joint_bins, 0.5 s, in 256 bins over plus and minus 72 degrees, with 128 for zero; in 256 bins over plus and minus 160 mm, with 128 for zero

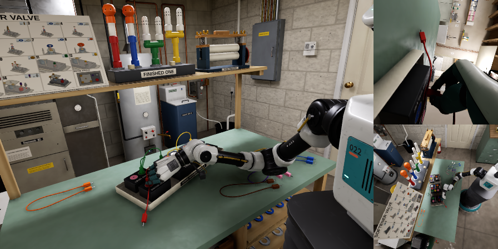R joints 8 40 109 51 -41 -73, 572 -367 75, 80 -30 -52, 41 90 10, 0, tips 11 37 124, 15 59 127, 6 45 63, -10 43 56, -21 42 51. Torso joints 327. Base. Camera 427 355 547, -2 -95 -32, -100 4 -6

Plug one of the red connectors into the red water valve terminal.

128 128 129 127 127 130 1 124 117 135 124 142 139 128 128 128 128 128 128 128 128 128 128 128 128 128
